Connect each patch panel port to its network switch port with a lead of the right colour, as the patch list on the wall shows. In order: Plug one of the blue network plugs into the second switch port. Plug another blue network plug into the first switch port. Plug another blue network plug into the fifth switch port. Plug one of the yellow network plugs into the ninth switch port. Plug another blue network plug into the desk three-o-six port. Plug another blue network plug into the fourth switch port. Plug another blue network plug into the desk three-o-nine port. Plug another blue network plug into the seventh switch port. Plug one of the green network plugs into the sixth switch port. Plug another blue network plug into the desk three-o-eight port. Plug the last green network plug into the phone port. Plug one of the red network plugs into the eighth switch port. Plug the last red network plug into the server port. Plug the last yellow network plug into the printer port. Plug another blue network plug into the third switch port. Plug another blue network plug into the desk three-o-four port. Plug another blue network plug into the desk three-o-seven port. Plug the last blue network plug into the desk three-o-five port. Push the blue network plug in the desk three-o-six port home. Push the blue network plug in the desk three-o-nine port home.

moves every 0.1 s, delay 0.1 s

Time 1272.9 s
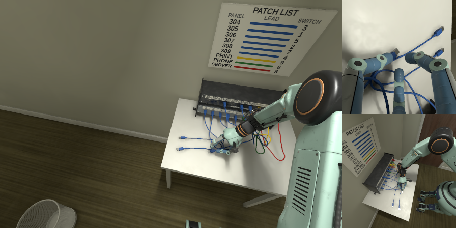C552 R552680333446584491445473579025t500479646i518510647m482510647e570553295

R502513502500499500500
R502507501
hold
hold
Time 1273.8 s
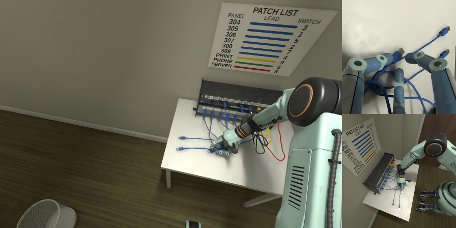C552 R553683334443581489444471578025t500479646i518510647m482510647e573559298

R493511499500500501500
R494509499
R497506499
hold
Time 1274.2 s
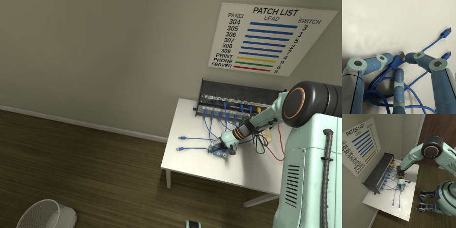C552 R550687334441580489445470578024t500481646i518510647m483510646e572562299

R499502500t500498501
hold
Rt500502501i496497500m503497500
R499503500
Rt500503501i496497500m504497500
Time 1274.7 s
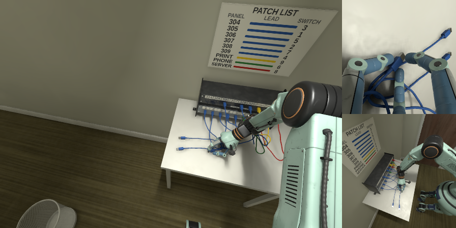C552 R550687333441580489445470578021t500483646i516509647m484510646e572562299

R500503501t500503501i495498500m504497500
Rt500499500i498499499m501499499
Rt500503499i494497497m506495497
Rt500506497i490494494m510492494
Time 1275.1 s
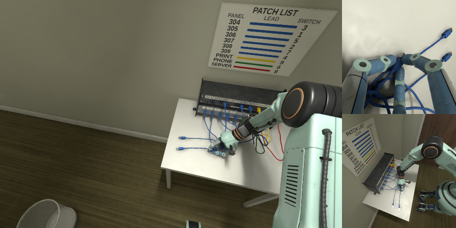C552 R550688334441580489445470578014t500486646i512507646m487509647e572562300

Rt500508497i490494494m512492494
Ri492495496
R500501500t500504498i495497497m507494496
R501500501t500498500i502501500m500498499
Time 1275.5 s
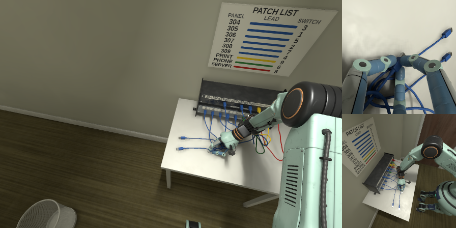C552 R550688334441580489445470578010t500487645i509505645m488509646e572562300

Rt500495501i507504501m496500500
R501500501t500495501i508505502m495501500
R502499501t500495502i506504502m495500501
R504499501t500495502m496500501
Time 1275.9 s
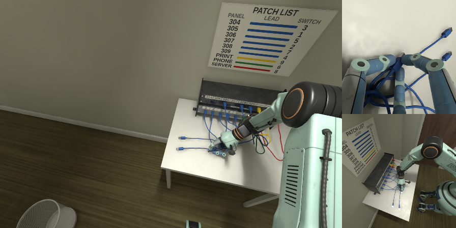C552 R550688334441580489445470578019t500484645i515508646m485510646e572562299

Rt500495502m499500501
hold
hold
R499500500t500504501i496498501m505498500
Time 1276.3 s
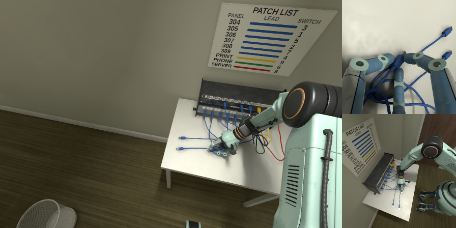C552 R551687334441580489445470578022t500482646i516509646m483509647e573562299

R499500501t500504500i496498500
R499500501t500505500i496497500m505497500
Ri498499499m502498499
Rt500507497i493496496m508495496
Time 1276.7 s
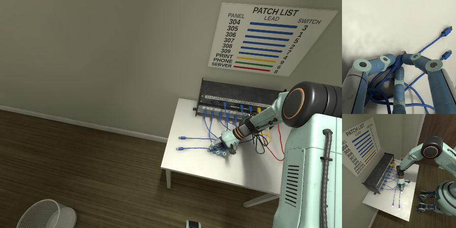C552 R551687334441580489445470578015t500485647i513507647m487508648e572562299

Rt500512494i487493493m514491492
Rt500514493i485492492m516490490
Ri489493494
Rt500509496i493496497m510492494
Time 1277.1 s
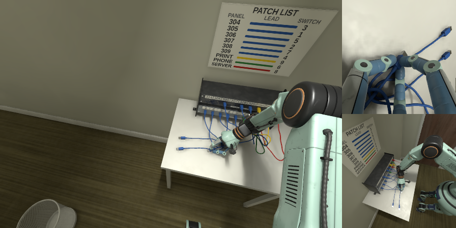C552 R551687334441580489445470578009t500487646i508505644m489509647e573562299

Rt500510496i492495496m512491493
Rt500511495i491494494m513490492
Rt500512494i489493493m515489491
Rt500513494
hold
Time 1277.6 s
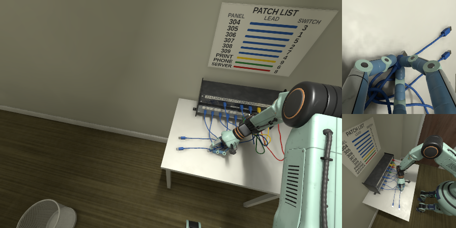C552 R551687334441580489445470578009t500487647i508505645m489509647e573562299

R500500500t500513493i488493492m516488489
R501494500t500514493i487492492m517488489
R502489500500501500500
R501487500500504502500t500509495i493496496m512491493
R499488499500508504500m511491493
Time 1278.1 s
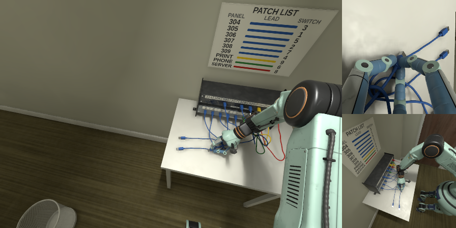C552 R551684334441580490446470579007t500487647i507504644m489509647e573559298

R497489498500512505500t500509496i494496497
R495489498500515506500
R494489498500516506500t500510495i493496496m512490493
R495490498500515506500
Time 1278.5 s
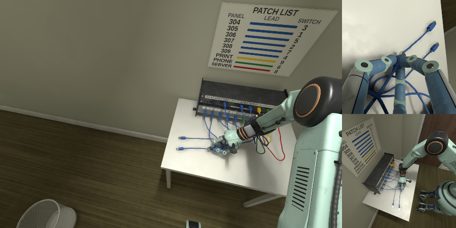C552 R550679334434575502464467587008t500487647i507504644m489509647e575554294

R496492498500512505500
R497495499500508503500t500509496i494497497m511491494
R499497499
R500499499500501501500i495497497m510491494
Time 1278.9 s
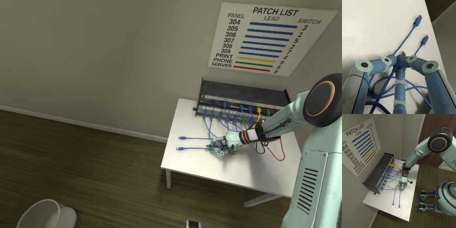C552 R548676334431571512480465592008t500487647i507504644m489509647e575552292

R500500500
Rt500508496
R499499500500501500500t500509496
R496494502500506500500t500511495i492495495m513490492
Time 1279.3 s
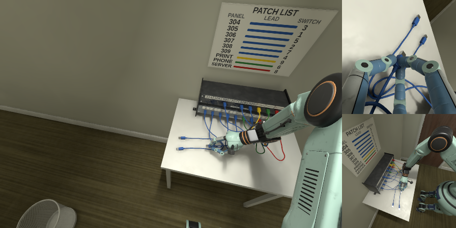C552 R548676334431571513481465592008t500487647i507504644m489509647e575552292

R491488504500513500500
R486481506500521500500
R483476507501527500500
R482473508501529500500
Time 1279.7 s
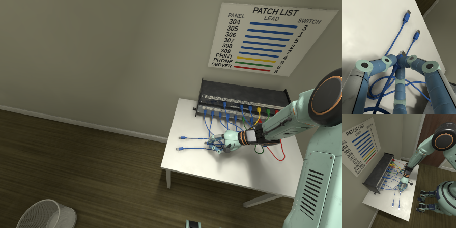C552 R543669336436571528503465594008t500487647i507504644m489509647e570542287

R482473509500530501500t500512494m514489491
R483474512500530501500t500511495i492496495m513490492
R485477515501528500500t500512494i491495494m514489491
R486478518501527500500t500513493i489494493m516488489
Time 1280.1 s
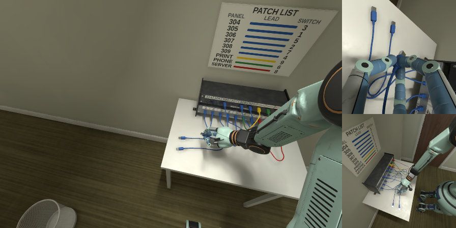C552 R537658342454571553542465583008t500487647i507504644m489510647e558531279

R488480521501526501500t500514493i488493492m517487488
R491482523501524501500
R493484525501523500500t500514493m517486488
R495486528503524500500
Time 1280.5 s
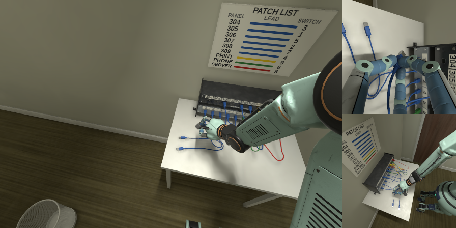C552 R533650351476570567570465562007t500488647i506504644m490510647e548526274

R498490531506525501500
R506496534511525500500
R515503535516524499500
R520508534518521499500
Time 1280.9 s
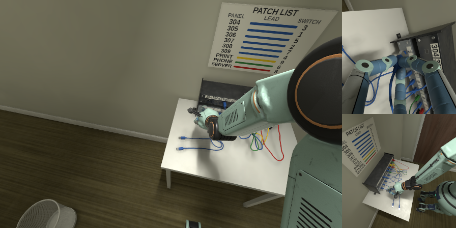C552 R535647364502562579587460529007t500488647i506504644m490510647e541531280

R520509531516516498500
R515506527511509498500
R508502521
R504500512t500512494i490494494m514487490
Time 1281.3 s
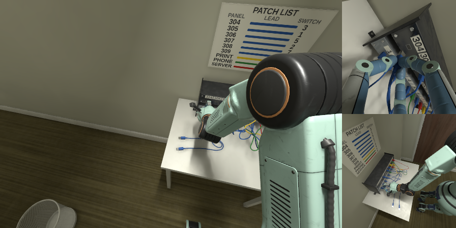C552 R542649376518547587590456505007t500488647i506504644m489510647e540540289

R501500505t500510495i492496495m512489492
hold
hold
R500500500
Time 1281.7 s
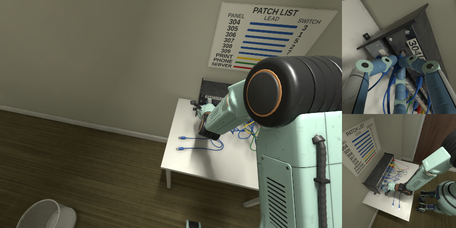C552 R543649379518546587589456505007t500488647i506504644m489510647e540541290

R500500500500501500500
hold
hold
hold
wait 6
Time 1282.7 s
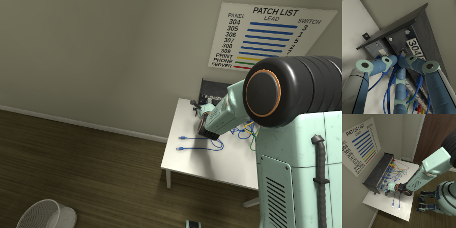C552 R543649379519546587590456504007t500487647i506504644m489510647e539541290

Rm513488491
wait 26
Rm512487491
hold
hold
hold
hold
hold
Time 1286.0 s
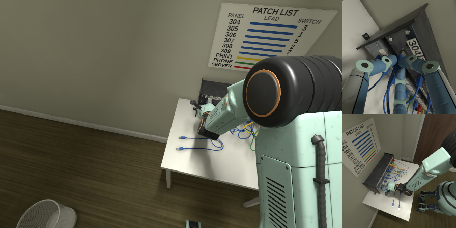C552 R543649379519546587590456504007t500487647i506504644m489509647e539541290

hold
hold
hold
hold
hold
Ri492496495m514487491
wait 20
R500499502498503502500i493496496m514488491
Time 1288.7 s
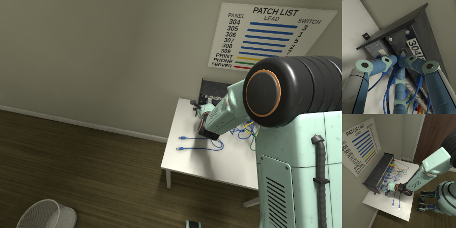C552 R543649379519546587590456504007t500487647i506504644m489509647e539541290

R501499504496506503500
R501499505495508504500i492495495m515487490
R501499504495507503500i493496496m514488491
R500499503496504502500i492495495m514487490
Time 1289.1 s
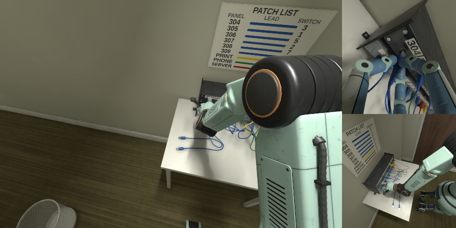C552 R543649380524551582591460498007t500487647i506504644m489509647e538540289

Ri493496496m513488491
hold
hold
hold
hold
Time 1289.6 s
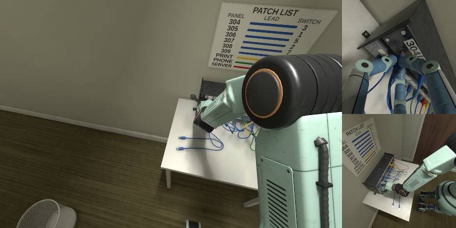C552 R543649380525554580592461497007t500487647i506504644m489509647e538539288

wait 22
Rt499509495m514487490
hold
hold
Rt499511495
hold
hold
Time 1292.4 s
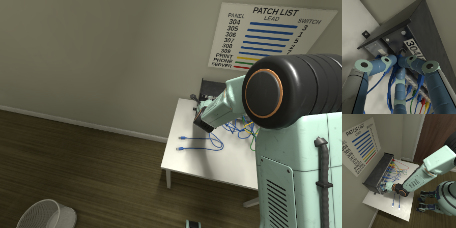C552 R543649380525554580592461497007t500487647i506504644m489509647e538539288

hold
hold
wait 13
Ri492496496m514486490
hold
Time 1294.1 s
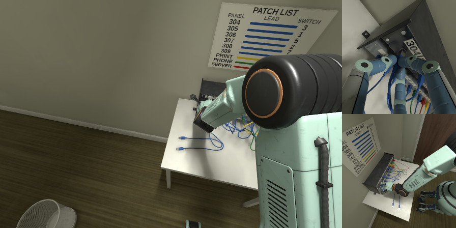C552 R543649380525554580592461497007t500487647i506504644m489509647e538539288

hold
R499499501
R500498503
R501499505
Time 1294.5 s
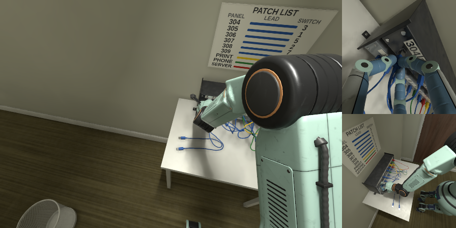C552 R543649381525554580592461497007t500487647i506503644m489509647e538539288

R501500504i493497496m513487490
hold
hold
hold
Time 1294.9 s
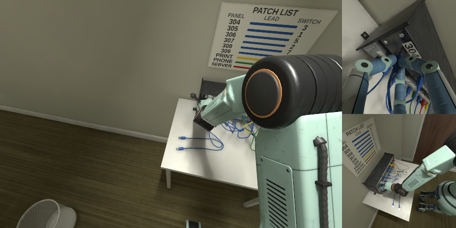C552 R543649382525554580592461497007t500487647i506504644m489509647e538540289

hold
hold
hold
hold
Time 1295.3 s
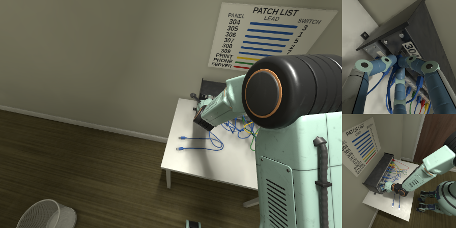C552 R543649382525554580592461497007t500487647i506504644m489509647e538540289

hold
hold
hold
hold
hold
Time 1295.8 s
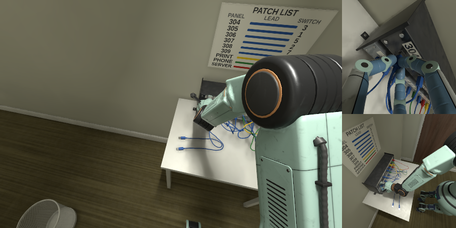C552 R543649382525554580592461497007t500487647i506504644m489509647e538540289

hold
hold
hold
hold
